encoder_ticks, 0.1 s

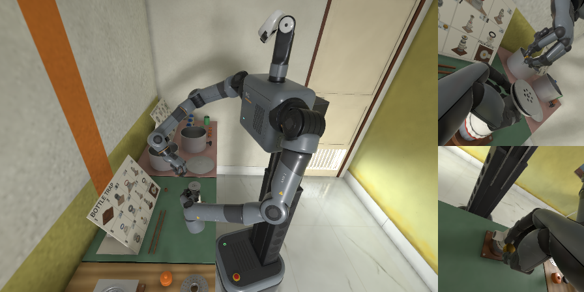R joints 45 52 -69 75 -75 80 58, 433 -171 220, 2 -1 -100, -80 59 -2, 12, tips 16 33 122, 25 63 125, 6 62 124, -14 43 56. L joints 13 19 -41 73 109 -54 -9, 371 -75 164, -63 -76 -16, -78 60 20, 12, tips 15 -26 123, 25 -64 124, 6 -45 63, -14 -42 57. Torso joints 878. Base. Camera 501 663 930, -28 -79 -54, -95 30 4
2555,2641,1261,2903,1200,2960,2711,12,16,33,122,25,63,125,6,62,124,-14,43,56,2191,2266,1582,2884,3288,1430,1945,12,15,-26,123,25,-64,124,6,-45,63,-14,-42,57,878,0,0,2048

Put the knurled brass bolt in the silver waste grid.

2622,2600,1223,2969,1157,3051,2665,1,20,58,112,24,48,119,6,51,119,-13,42,57,2191,2265,1584,2881,3289,1429,1941,0,20,-56,113,23,-37,112,6,-44,64,-13,-42,56,878,0,0,2048
